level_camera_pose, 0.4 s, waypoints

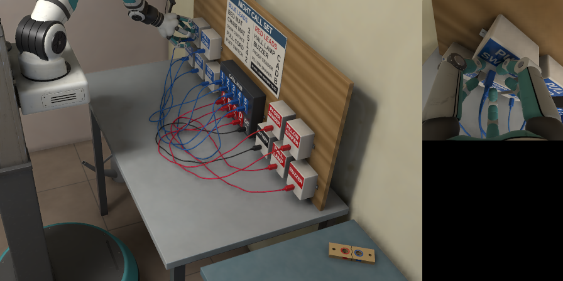R -41 1013 2050, 78 55 29, 17 26 -95, 50, tips 0 -32 146, 22 -7 143, 19 25 147, -20 29 147, -33 -11 147. Base. Camera 1201, 3 60 80, 100 -5 0
R490753763578555529517526405050t500500500i500500500m500500500r500500500l500500500 B500500500

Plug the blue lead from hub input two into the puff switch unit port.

R489750762583545532520529406050t500499500i521493506m501501500r500499501l501501500
